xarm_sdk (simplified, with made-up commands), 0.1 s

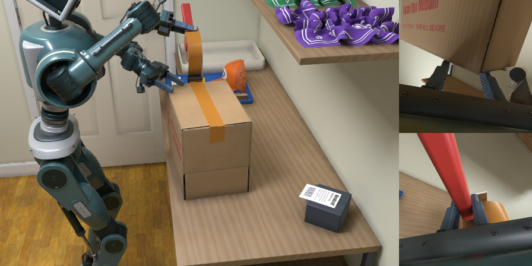R 498 98 1235, 92 -28 -27, -1 -70 72, 22. L 404 -77 1096, 68 -68 -26, 71 71 -1, 56. Base. Camera 172 -1568 1828, 18 83 -53, 98 -22 -1
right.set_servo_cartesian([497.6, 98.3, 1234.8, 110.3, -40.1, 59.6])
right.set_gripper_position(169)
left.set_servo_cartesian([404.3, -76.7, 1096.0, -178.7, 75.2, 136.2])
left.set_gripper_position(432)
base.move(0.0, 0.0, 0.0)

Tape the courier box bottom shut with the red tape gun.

right.set_servo_cartesian([500.0, 111.1, 1205.7, 104.5, -31.4, 63.1])
right.set_gripper_position(11)
left.set_servo_cartesian([407.4, -77.3, 1077.1, -176.6, 71.6, 138.4])
